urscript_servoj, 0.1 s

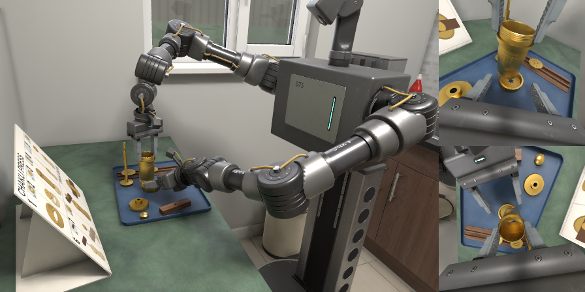R joints 115 31 -126 95 -66 19 -137, 564 -292 138, 0 0 -100, 95 30 1, 51. L joints 69 -3 -99 79 -11 -20 -102, 536 -256 51, 32 -83 -46, -93 -36 0, 81. Torso joints 669. Camera 867 647 577, -49 -78 -38, -86 51 5
servoj([2.0033, 0.5466, -2.1943, 1.6510, -1.1502, 0.3314, -2.3869]) # right
rq_move(137) # right
servoj([1.1994, -0.0492, -1.7278, 1.3729, -0.1948, -0.3412, -1.7871]) # left
rq_move(68) # left
set_torso([0.669])

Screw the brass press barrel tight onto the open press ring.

servoj([2.0109, 0.5615, -2.2179, 1.7145, -1.1175, 0.3087, -2.6057]) # right
rq_move(160) # right
servoj([1.1651, -0.1372, -1.7440, 1.2017, -0.1673, -0.2679, -1.8176]) # left
